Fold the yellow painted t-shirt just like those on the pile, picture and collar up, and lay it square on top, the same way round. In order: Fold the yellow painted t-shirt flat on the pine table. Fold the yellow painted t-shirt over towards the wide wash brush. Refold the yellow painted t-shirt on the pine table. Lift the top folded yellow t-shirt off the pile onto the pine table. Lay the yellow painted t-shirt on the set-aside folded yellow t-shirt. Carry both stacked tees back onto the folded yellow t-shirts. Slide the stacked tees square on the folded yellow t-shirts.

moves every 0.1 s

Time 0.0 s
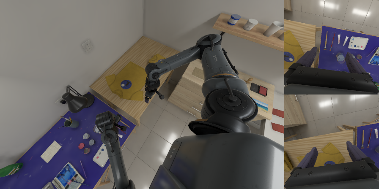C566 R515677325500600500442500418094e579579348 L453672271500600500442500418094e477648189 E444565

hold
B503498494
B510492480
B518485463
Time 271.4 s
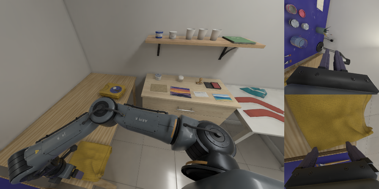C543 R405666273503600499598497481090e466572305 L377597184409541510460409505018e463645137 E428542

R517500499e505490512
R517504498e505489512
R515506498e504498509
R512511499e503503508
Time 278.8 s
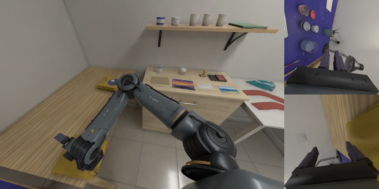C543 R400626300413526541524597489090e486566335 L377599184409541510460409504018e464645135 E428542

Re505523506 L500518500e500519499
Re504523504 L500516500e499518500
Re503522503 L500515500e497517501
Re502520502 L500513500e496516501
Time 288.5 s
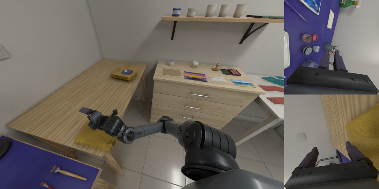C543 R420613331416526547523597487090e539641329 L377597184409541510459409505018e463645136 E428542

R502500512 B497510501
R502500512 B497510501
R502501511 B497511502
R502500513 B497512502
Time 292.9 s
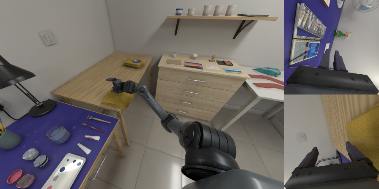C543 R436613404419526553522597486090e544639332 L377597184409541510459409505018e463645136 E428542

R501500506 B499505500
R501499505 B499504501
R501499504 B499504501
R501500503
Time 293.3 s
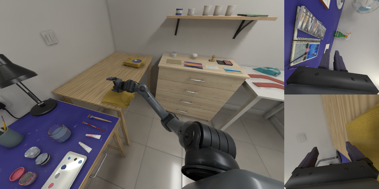C543 R436613406419526553522597486090e544639332 L377597184409541510460409504018e463645135 E428542

R501501502 B500502500
R500500502
hold
R500500500
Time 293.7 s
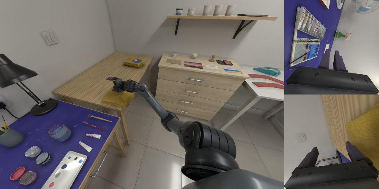C543 R436613406419526553522597486090e544638332 L377597184409541510460409504018e463645136 E428542

R503500501 B501501501
R505500502 B502502502
R506500503 B502502503
R507500503500501500500 B503503504
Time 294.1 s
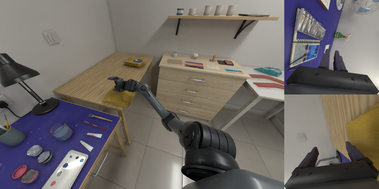C543 R438613407419526553522597486090e546638333 L377597184409541510460409505018e463645136 E428542

R510500505 B503503504
R512500506500501500500 B504504504
R514500507500501500500 B505504505
R514500507500501500500 B505505506
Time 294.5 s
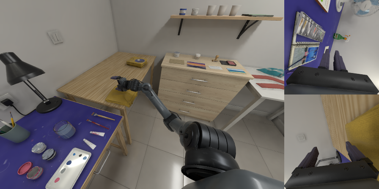C543 R444613410420526554522597485090e549638332 L377597184409541510459409504018e463645136 E428542

R515500507500501500500 B506506507
R518500508500502500500 B506506508
R520500508500502500500 B507506508
R521500509500502500500 B507507509
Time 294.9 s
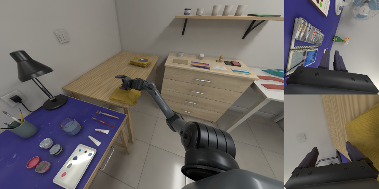C543 R453613413421526556521597485090e554639332 L377597184409541510460409505018e463645136 E428542

R522500511500502500500 B508507509
R524500511500502500500 B508508510
R525500510500502500500e509501497 B508508510
R526500510500502500500e509502496 B509508511
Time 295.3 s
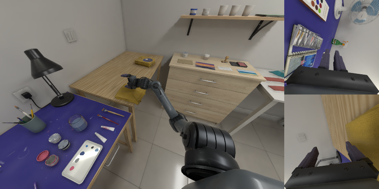C543 R462613417423526558521597485090e558639331 L377597184409541510460409504018e463645136 E428542

R528501511500502500500 B510509511
R529500512500503500500 B510510512
R530500511 B510510512
R531501511500502500500 B510510512
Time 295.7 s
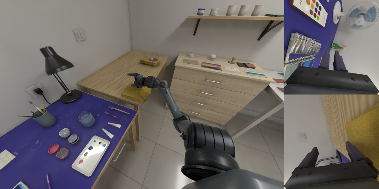C543 R477613422425526561520597484090e565639330 L377597184409541510460409505018e463645136 E428542

R533500512500503500500 B511510513
R534500512500503500500 B511510513
R534500512500503500500 B511510513
R534500511500503500500 B512511514
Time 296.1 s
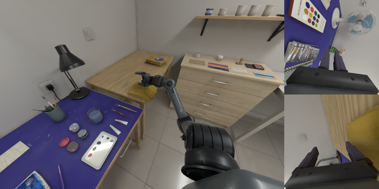C543 R492613427428525565519597483090e571638328 L377597184409541510460409504018e463645136 E428542

R536500511500503499500 B512512515
R536500511500503500500 B512512514
R537500510500503500500e509498497 B512511514
R537500510499503500500e509498497 B512511514
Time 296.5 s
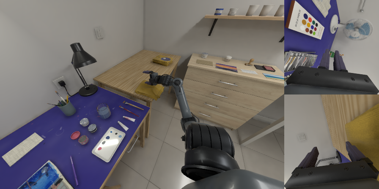C543 R507613431431526567519597482090e574637326 L377597184409541510460409505018e463645136 E428542

R537500511500503500500e511497498 B512512515
R538500510500503500500e512496498 B512512515
R538500508500503500500e511496498 B512511515
R538500508500503500500 B512511515
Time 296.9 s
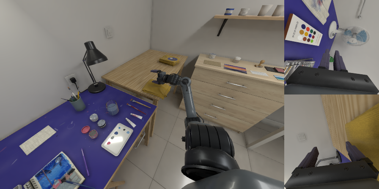C543 R526613435434526571517597481090e581636325 L377597184409541510460409505018e463645137 E428542

R539500509500503500500 B513512514
R539500508500503500500 B513512514
R537501507500503499500 B512512514
R537500506500503500500 B512511515
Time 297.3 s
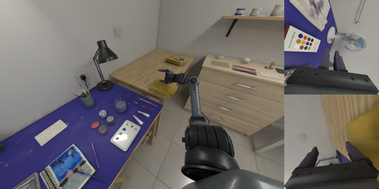C543 R543613438437526573517597481090e587633324 L377597184409541510460409505018e463645137 E428542

R538500506499503500500 B512511514
R537500506500503500500 B511511514
R536499506500503500500e508494500 B511511514
R535501504500503500500 B511511513
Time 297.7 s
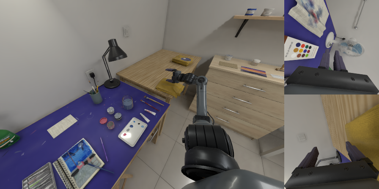C543 R558613440440526576516597480090e590630324 L377597184409541510459409504018e463645136 E428542

R534500504500503500500 B511511513
R534500503500503500500 B511510513
R533499503500503499500 B510509512
R532500504 B510509512
